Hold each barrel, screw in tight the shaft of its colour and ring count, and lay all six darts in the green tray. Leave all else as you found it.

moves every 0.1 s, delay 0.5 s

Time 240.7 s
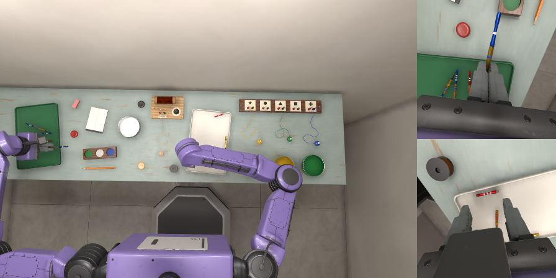C583 R486780266500600500515500599052e567732244 L345770273515599506504506400005e344709186

L493505500500499503500
L499500500
hold
hold
hold
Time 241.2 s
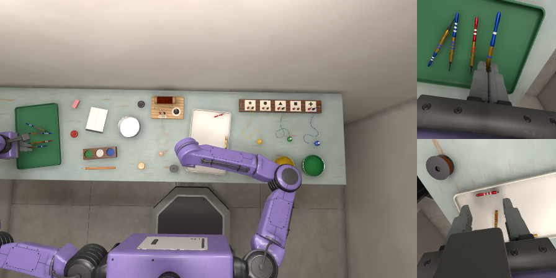C583 R486780266500600500513500599052e567732244 L320779273501600500513500401005e345709194

R500504501 L501508501
R500509501 L501516500
R499517501 L501524500
R499522502501499500500e497514495 L500526500
R499522501e497515495 L500521501
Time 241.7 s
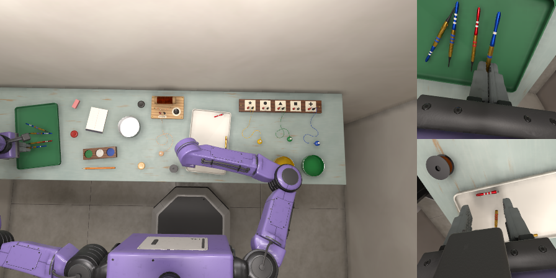C583 R486780266500600500514500599052e567732244 L318781273499600500514500401005e345709194

R500518501e498513495 L500512500
R500512500
R500507500
L500500500
hold
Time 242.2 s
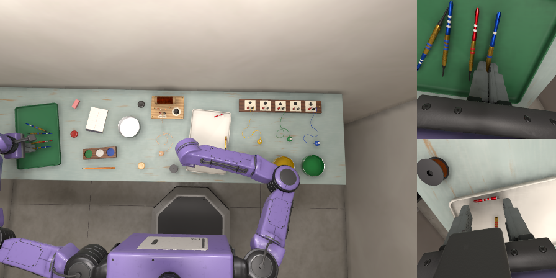C583 R486787267500600500513500599052e566735243 L318789273499600500514500401005e345710197

hold
hold
R500500500500500500497
hold
R500500500500500500497
